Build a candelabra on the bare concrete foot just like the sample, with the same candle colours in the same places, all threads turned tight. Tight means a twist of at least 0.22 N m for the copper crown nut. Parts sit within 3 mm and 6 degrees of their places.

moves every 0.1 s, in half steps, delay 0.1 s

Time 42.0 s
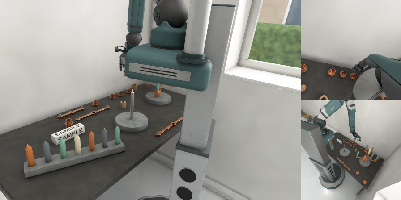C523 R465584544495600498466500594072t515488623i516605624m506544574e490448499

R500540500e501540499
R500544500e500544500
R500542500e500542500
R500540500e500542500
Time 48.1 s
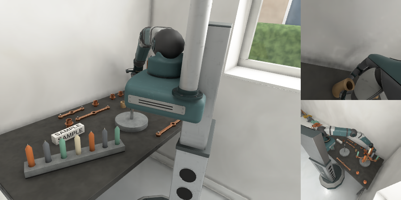C523 R477632622506600502472500596016t515525624i516569625m506543567e500530523

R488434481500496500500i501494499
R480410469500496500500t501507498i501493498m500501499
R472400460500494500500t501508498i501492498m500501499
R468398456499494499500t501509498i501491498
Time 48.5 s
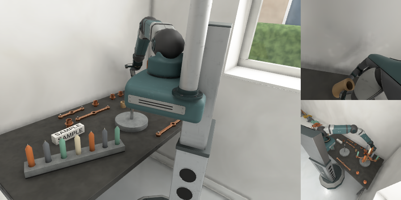C523 R475620618506600502470500595017t515525624i515569625m506544565e499515522

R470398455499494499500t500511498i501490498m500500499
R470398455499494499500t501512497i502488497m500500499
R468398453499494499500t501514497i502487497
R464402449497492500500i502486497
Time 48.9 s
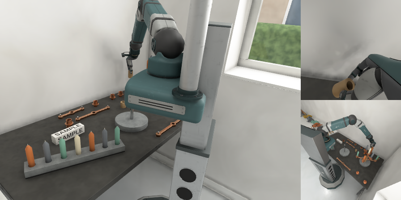C523 R469599609506600503466499594016t515526624i515569625m506545564e497492515

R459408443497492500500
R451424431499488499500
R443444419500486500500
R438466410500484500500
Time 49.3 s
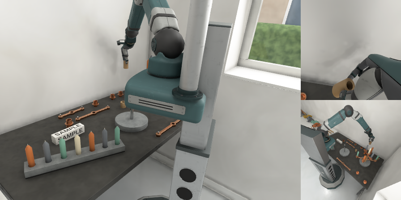C523 R461580597506600503459500591016t515526624i516568625m506545563e495475504

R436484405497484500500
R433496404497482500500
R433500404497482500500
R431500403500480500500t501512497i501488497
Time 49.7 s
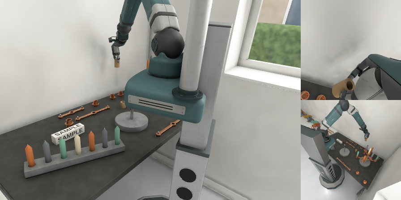C523 R448575578506600504449500586016t515526624i516568625m506545563e491465493

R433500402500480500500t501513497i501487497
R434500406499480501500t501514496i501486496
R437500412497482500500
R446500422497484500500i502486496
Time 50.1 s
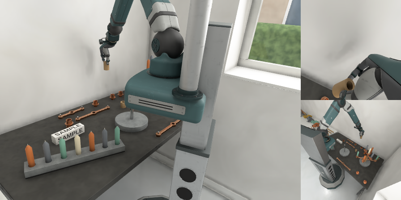C523 R435575558505600505437499578016t515526624i515568625m506545563e487460484

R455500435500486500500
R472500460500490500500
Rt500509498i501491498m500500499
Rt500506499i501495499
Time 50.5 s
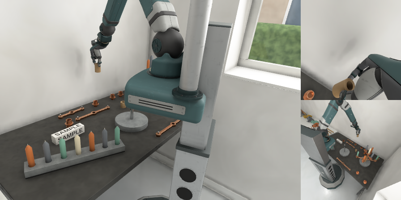C523 R426576546505600505429500571016t515526624i515568625m506545563e484458479

Rm500500501
hold
B498500505
B495500513
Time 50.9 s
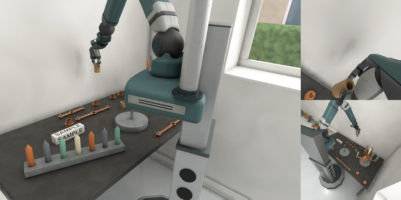C523 R426576545505600505429500571017t515525624i515569625m506545563e484458479

B492500524
R500498497 B489500534
B486499543
R499500499 B483499552
